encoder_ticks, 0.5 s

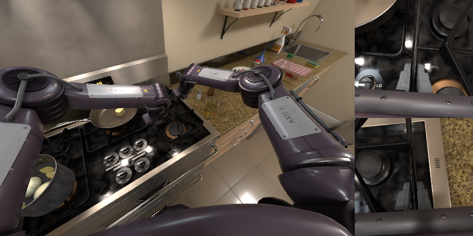R joints 95 14 -122 49 -40 13 -66, 760 -128 1015, 45 18 -88, 38 -92 0, 12. L joints 102 5 -118 83 -69 -15 11, 593 41 1017, 46 19 -87, 38 -92 1, 12. Torso joints 836. Base. Head -10 49. Camera 142 -15 1543, 64 -11 -76, -17 -98 0
3128,2211,662,2607,1590,2193,1300,12,3209,2105,702,2994,1257,1877,2176,12,836,0,0,2048,1934,2602

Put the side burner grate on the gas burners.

3059,2189,658,2572,1642,2163,1299,0,3138,2110,674,2976,1302,1819,2164,0,838,0,0,2048,1932,2602
